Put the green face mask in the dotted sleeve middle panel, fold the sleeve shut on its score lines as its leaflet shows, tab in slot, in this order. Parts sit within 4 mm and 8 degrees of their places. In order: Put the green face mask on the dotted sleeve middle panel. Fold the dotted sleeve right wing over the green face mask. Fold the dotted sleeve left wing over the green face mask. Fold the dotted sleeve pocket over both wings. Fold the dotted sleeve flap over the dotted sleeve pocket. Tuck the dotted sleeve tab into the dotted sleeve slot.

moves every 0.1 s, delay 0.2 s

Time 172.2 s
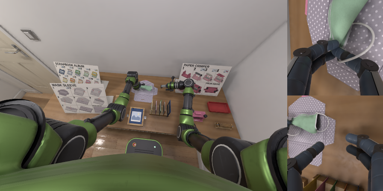C560 R550684376468585541594534504037t500472645i512526646m488527647e564649270 L489707397519584550497552414000t500503642i512498644m488495645e458639300 E506560

hold
hold
hold
L501494497499497498500
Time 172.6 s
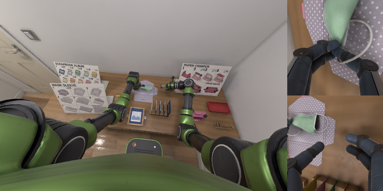C560 R549684376468585541594534504037t500472645i512526646m488527647e564649270 L488707397518584552485554417000t500503642i512498644m488495645e459639300 E506560

L501488496498494495500
L502483494498491493500
L502481494497490492500
L502481493497490492500
L502481492496489492500
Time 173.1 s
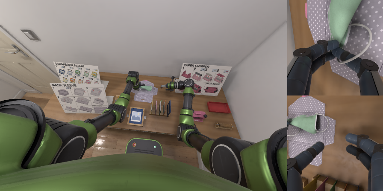C560 R550684376468585541594534504037t500472645i512526646m488527647e564649270 L489704396518584551492553416000t500503642i512498644m488495645e459640299 E506560

L501482490496488491500
L501482489495487491500
L501483489495486490500
L501483489495486491500
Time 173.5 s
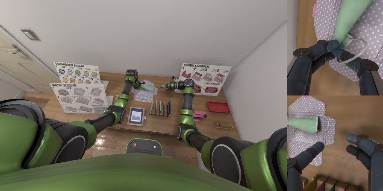C560 R550684376468585541594534504037t500472645i512526646m488527647e564649270 L490698394520584550507550414000t500502642i512498644m488495645e457641297 E506560

L500488491497490493500
hold
hold
hold
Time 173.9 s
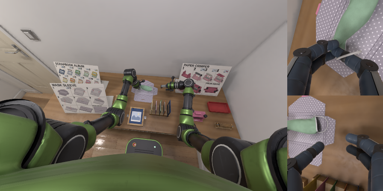C560 R550684376468585541594534504037t500472645i512526646m488527647e564649270 L490693391521585549525544414000t500502642i512498644m488495645e456643294 E506560

hold
hold
hold
hold
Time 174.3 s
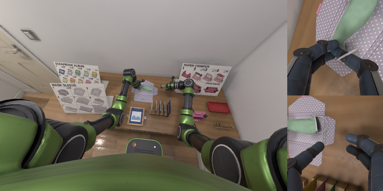C560 R550684376468585541594534504037t500472645i512526646m488527647e564649270 L490693390521585549527543414000t500502642i512498644m488495645e456643294 E506560

hold
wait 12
L497500493
L494501488
L492502483
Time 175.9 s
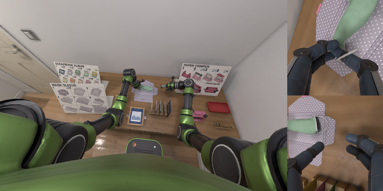C560 R550684376468585541594534504037t500472645i512526646m488527647e564649270 L490693390521585549527543414000t500502642i512498644m488495645e456643294 E506560

L491503481
L491503481
L491504482
L492507487
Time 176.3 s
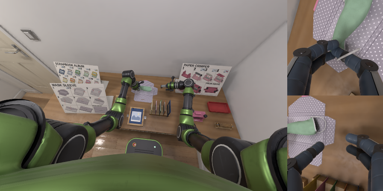C560 R550684376468585541594534504037t500472645i512526646m488527647e564649270 L488693386521585549527543414000t500502642i512498644m488495645e454646289 E506560

L494511492
L495514497
L497515500
L499513505
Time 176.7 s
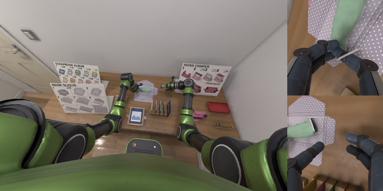C560 R546688373468585541594534504037t500472645i512526646m488527647e560653267 L482699379521585549527543414000t500502642i512498644m488495645e449651282 E506560

L501510508500500501500
L502508511
L503506512499500501500
L504505513
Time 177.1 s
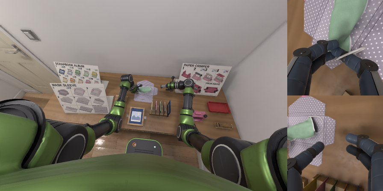C560 R546688373468585541594534504037t500472645i512526646m488527647e560653267 L481704380521585549526543414000t500502642i512498644m488495645e449651283 E506560

L504505514500499501500
L504505514500499501500
L504505513
L504505513500500501500
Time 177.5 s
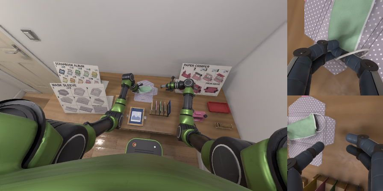C560 R550684376468585541594534504037t500472645i512526646m488527647e564649270 L486702388520585548526543413000t500502642i512498644m488495645e454645291 E506560

L504505513
L504505512500500501500
L504505512500500501500
L504505512499500501500
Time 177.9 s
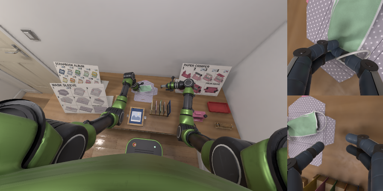C560 R550684376468585541594534504037t500472645i512526646m488527647e564649270 L487705392519586548526543413000t500502642i512498644m488495645e455642296 E506560

L504505512499500501500
L504505512
L503506511500500501500
L502503508
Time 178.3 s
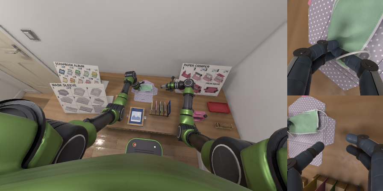C560 R550684376468585541594534504037t500472645i512526646m488527647e564649270 L489707396518586547526542413000t500502642i512498644m488495645e457639301 E506560

L501502503500500501500
hold
hold
hold
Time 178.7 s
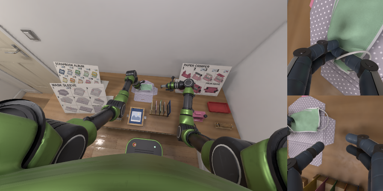C560 R550684376468585541594534504037t500472645i512526646m488527647e564649270 L490708399517586547525542413000t500502642i512498644m488495645e458636305 E506560

L499499496501503501500
L499499492501507502500
L499499489501510503500
L500499488501511503500
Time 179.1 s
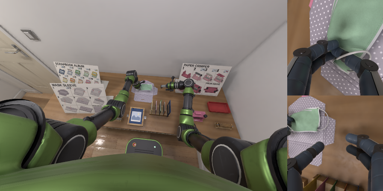C560 R550684376468585541594534504037t500472645i512526646m488527647e564649270 L490708399517586547524543413000t500502642i512498644m488495645e458636305 E506560

L500499489502511504500
L499500488502511504500
L499500488502511504500
L499500488501511503500
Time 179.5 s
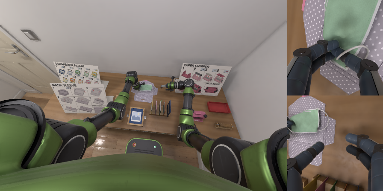C560 R550684376468585541594534504037t500472645i512526646m488527647e564649270 L490708396520586546511545411000t500502642i512498644m488495645e458638302 E506560

L500499489501511503500
L500500489501511503500
L500499492501508502500
hold
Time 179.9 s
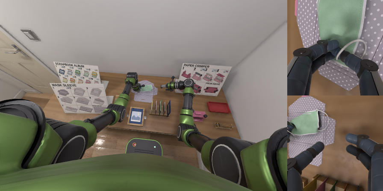C560 R550684376468585541594534504037t500472645i512526646m488527647e564649270 L489709392522587545499546411000t500502642i512498644m488495645e458640299 E506560

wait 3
Lt500488493i500508495m500511494
L500499500t500504500i500494500m500497499
L500498500t500522504i500478503m500481502
L500498501t500528504i500480503
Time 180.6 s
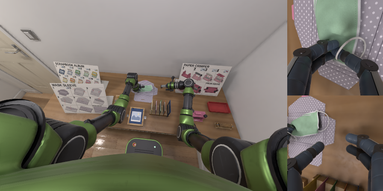C560 R550684376468585541594534504037t500472645i512526646m488527647e564649270 L490709391523587544493547412000t500502642i512498644m488495645e458641298 E506560

Lt500526503i500478502m500478502
L499499500t500519502i500487501m500487501
L499499499498497499500t500516502m500493500
L499498499497494498500t500516502
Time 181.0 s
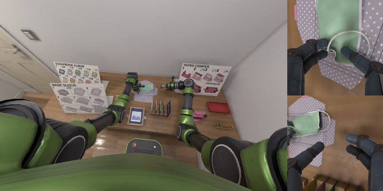C560 R550684376468585541594534504037t500472645i512526646m488527647e564649270 L490708392523586545493547412026t500520644i512478646m488477647e458640298 E506560

L500497499495491497500t500516502
L500496500495490496500t500515502i500499500
L499495499494487494500
L499494499493483493500
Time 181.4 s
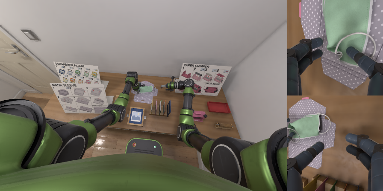C560 R546688374468585541594534504037t500472645i512526646m488527647e560653267 L486710389523587544498545411042t500530645i512471647m488470647e454644297 E506560

L498493498493481491500t500505501
L498491499493480490500t500499500
L497491499493479490500t500492500
L498491499493479490500t500491499
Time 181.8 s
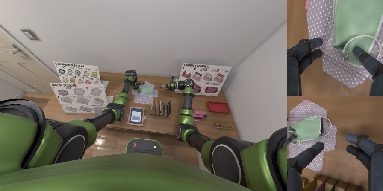C560 R550684376468585541594534504037t500472645i512526646m488527647e564649270 L490705392522589541517538409053t500541646i512470647m488470647e457639301 E506560

L498491499493479490500t500493499
L497491499493480490500
L497491499493480490500
L497490499493480490500t500499500
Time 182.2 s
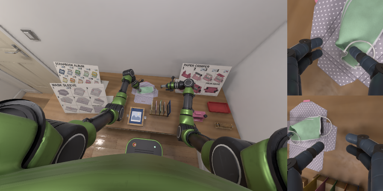C560 R550684376468585541594534504037t500472645i512526646m488527647e564649270 L489702392522590539541528413045t500533646i512470647m488470647e455640300 E506560

L496490499493480489500
L496491499493480489500
L496491499492480489500
L495491499492480489500
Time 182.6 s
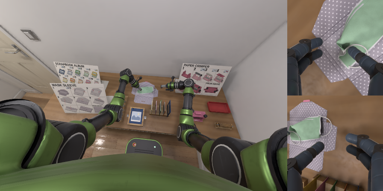C560 R550684376468585541594534504037t500472645i512526646m488527647e564649270 L488699392523590537562515423044t500531645i512470647m488470647e453641299 E506560

L495491500492480489500
L495491500493480489500
L495491500492480490500
L495492499493481490500
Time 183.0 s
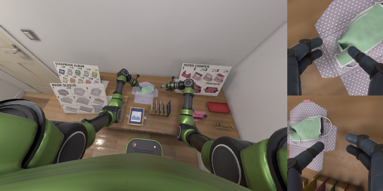C560 R550684376468585541594534504037t500472645i512526646m488527647e564649270 L487697392526590534579500439044t500531645i512470647m488470647e451642297 E506560

L497493499495487493500
L498496499
L499497500499497498500
hold
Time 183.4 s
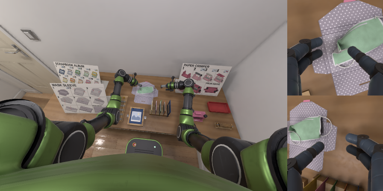C560 R550684376468585541594534504037t500472645i512526646m488527647e564649270 L485694392529590532589487457044t500531645i512470647m488470647e449643295 E506560

hold
hold
R486504503496502503500t500508500i500492500m500491500 L500501496501499505500
R473510508490504505500t500511500i500489500m500488500 L500503493502497510500
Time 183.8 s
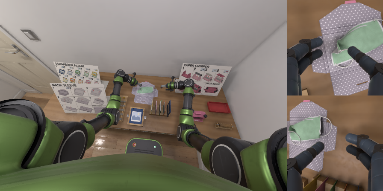C560 R550684376468585541594534504037t500472645i512526646m488527647e564649270 L485694392530590532590485459044t500531645i512470647m488470647e449643295 E506560

R462514512486506507500t500511500i500489500m500487499 L500505490503496514500
R459515514485507507500t500502500i500498500m500497499 L500506489503495516500
R457515514484507508500t500509497i500493498m500492498 L500505490503495516500
R457515514484507508500t500501500i500499500m500499500 L500505489503495516500
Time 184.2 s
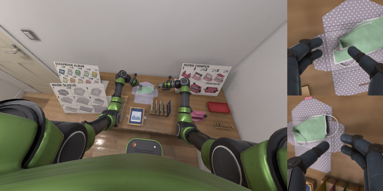C560 R538691376465587534592539496017t500482645i512517646m488516647e559651270 L481699388519592535592495462044t500531645i512470647m488470647e446648289 E506560

R457515514485506508500t500509497i500492498m500493498 L499505490503495516500
R459516514486506507500t500499502i500499501m500500501 L500506489503495516500
R463517512489505506500t500503499i500497499m500497499 L500506490503495516500
R466518510492504504500t500509496i500493497m500492497 L500507490503495515500
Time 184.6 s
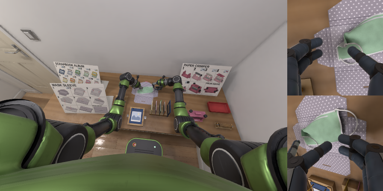C560 R527693384459589521588545482007t500487644i512512645m488512645e560644282 L484697387500592538594513467044t500531645i512470647m488470647e453647287 E506560

R471518507495503502500t500501500i500499500m500499500 L500508492502496512500
R475519506t500503499i500497499m500498499 L500508493502497509500
R480518504t500493504i500505503m500506503 L499508496
R485517503i500504502 L500509497
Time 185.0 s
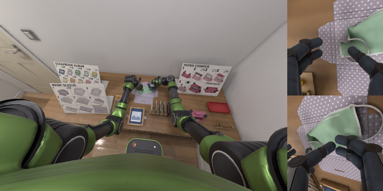C560 R517699387456589514585546474000t500492643i512509644m488508644e557639289 L484700385484590541592529473044t500531645i512470647m488470647e455648283 E506560

R491515501 L500509499
R496513500 L500509499
R499511500 L500508499
R500510499 L500508499
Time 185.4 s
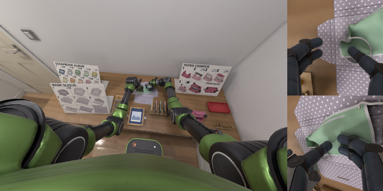C560 R512705388456589514585546474009t500486646i512512646m488512647e555637293 L484703384481589541591532474044t500531645i512470647m488470647e456648282 E506560

R500507499
L500503499
hold
hold
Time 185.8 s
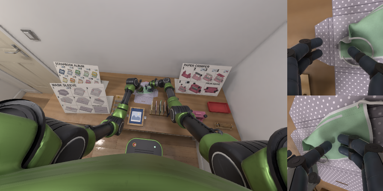C560 R512708388456589514585546474010t500486646i512513647m488513647e554635295 L484705384481589541591532474044t500531645i512470647m488470647e455648282 E506560

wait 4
R500498498
hold
hold
hold
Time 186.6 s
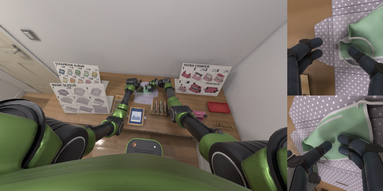C560 R512708388456589514585546474010t500486646i512513647m488513647e554635295 L484705384481589541591532474044t500531645i512470647m488470647e456648282 E506560

R500499499
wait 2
R500500499 L499499503
R500501499 L498499506
L497499510
L497499511
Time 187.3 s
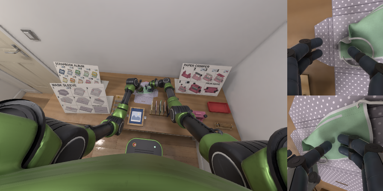C560 R512708388456589514585546474010t500486646i512513647m488513647e554635295 L484705385481589541591532474044t500531645i512470647m488470647e456648282 E506560

L497499512
L497499511
L496499511
L496499511
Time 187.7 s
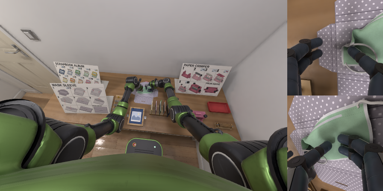C560 R512709389456589514585546474009t500486646i512513646m488513647e554635296 L483706388481589541591532474044t500531645i512470647m488470647e456647286 E506560

L495500512
Rm500501500 L496500512
L496500512
L496501511
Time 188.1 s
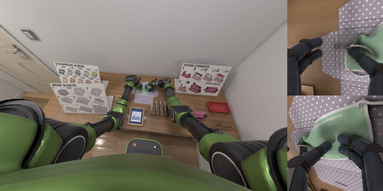C560 R512709389456589514585546474009t500486646i512513646m488512647e554635296 L481706393481589541591532474044t500531645i512470647m488470647e456645289 E506560

Ri500501500 L496500511
L496500511
L496500510
L496500510
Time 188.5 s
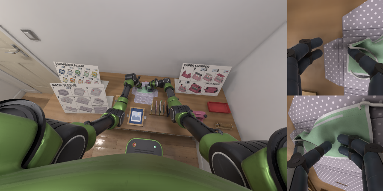C560 R512709388456589514585546474009t500486646i512513646m488513646e554635295 L480706396481589541591532474044t500531645i512470647m488470647e456644293 E506560

L496500510
Ri500501501 L497500509
Rm500502501 L498499507
L499499503
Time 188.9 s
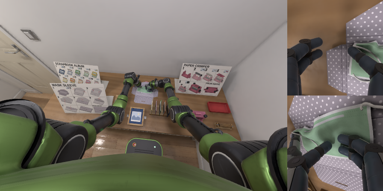C560 R512709388456589514585546474010t500486646i512513646m488513646e554635295 L479706400481589541591532474044t500531645i512470647m488470647e456642297 E506560

hold
hold
R500495498 L496499499
R499492499 L491499500
R496489499m500501500 L487498499
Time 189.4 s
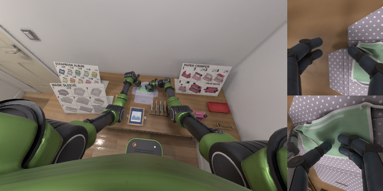C560 R512709388456589514585546474010t500486646i512513647m488513647e554635295 L479706401481589541591532474044t500531645i512470647m488470647e456641299 E506560

R493489500500499500500m500499500 L486498499
R490492501500498500500 L487499497
R487495502i500500499 L488500495
R485498502500498500500 L489501493
